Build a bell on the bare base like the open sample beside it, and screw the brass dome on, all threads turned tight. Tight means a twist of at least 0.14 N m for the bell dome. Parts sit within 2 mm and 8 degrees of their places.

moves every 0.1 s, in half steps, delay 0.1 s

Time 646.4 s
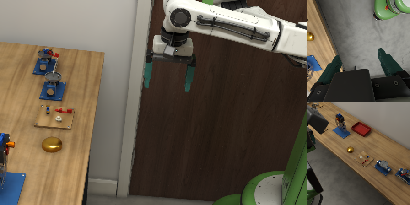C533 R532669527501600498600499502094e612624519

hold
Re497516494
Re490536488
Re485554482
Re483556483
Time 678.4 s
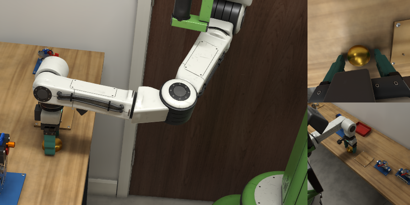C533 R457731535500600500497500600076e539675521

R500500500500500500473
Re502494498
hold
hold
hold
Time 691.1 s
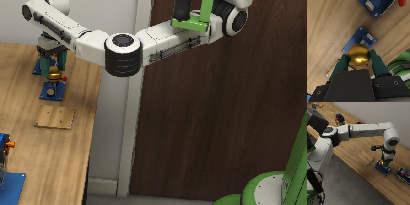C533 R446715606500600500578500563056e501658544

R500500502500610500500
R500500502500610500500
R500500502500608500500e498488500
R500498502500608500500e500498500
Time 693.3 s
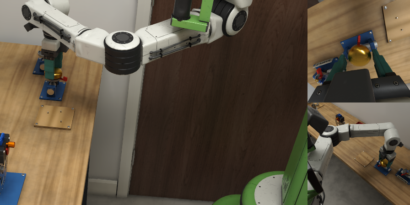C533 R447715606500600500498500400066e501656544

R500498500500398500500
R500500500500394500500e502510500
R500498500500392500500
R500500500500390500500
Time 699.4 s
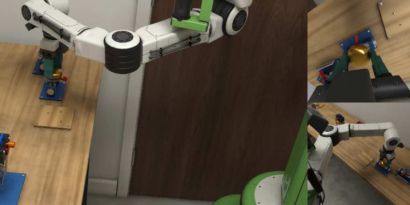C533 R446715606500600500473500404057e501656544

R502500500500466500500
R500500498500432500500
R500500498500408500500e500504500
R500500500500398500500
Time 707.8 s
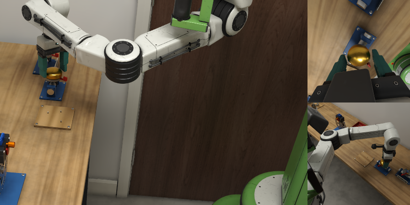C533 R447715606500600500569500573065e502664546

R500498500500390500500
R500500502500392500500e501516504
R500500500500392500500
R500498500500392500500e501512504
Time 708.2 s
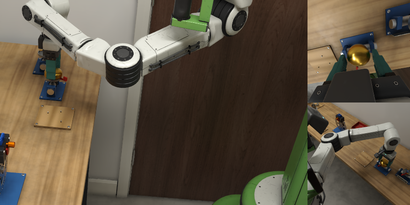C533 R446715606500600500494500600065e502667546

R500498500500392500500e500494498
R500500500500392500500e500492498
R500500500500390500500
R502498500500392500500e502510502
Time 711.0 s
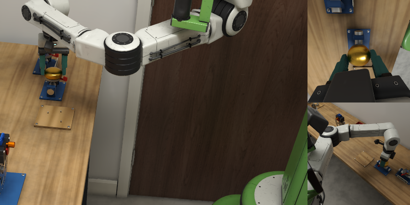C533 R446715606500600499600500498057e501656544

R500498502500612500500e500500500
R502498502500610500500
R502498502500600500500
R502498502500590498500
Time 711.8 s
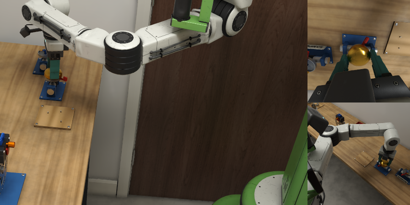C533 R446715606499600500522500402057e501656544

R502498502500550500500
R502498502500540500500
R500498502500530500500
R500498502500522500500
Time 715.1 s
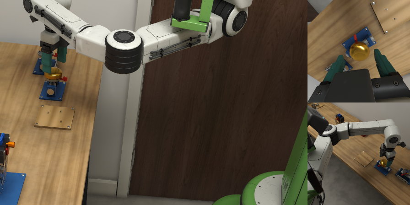C533 R448706606496600500460498408075e502655543

R536458500501500530500e538510461
R538464499501500530500e539502458
R535468500501500526500e533498468
R526476499500500520500e524496477
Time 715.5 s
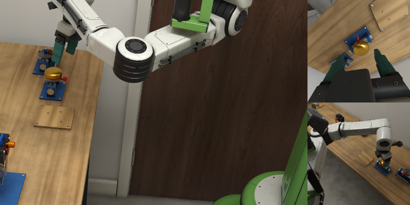C533 R456698606474597501461490408075e510656535

R518484499501500514500
hold
hold
R500500502
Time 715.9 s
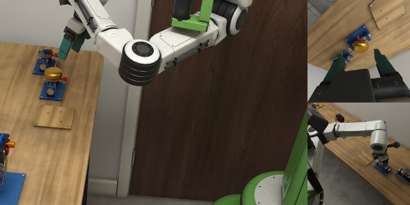C533 R458696606468595501462488408075e512656532

hold
hold
hold
hold
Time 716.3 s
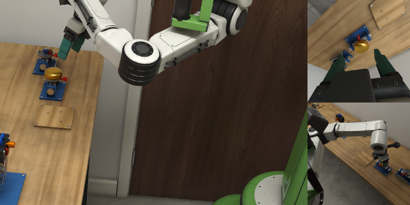C533 R458696606469595501462488408075e512656533

hold
hold
hold
hold
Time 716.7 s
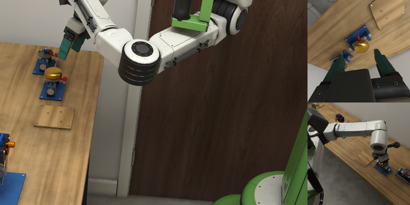C533 R458696606469595501462488408075e512656533

done
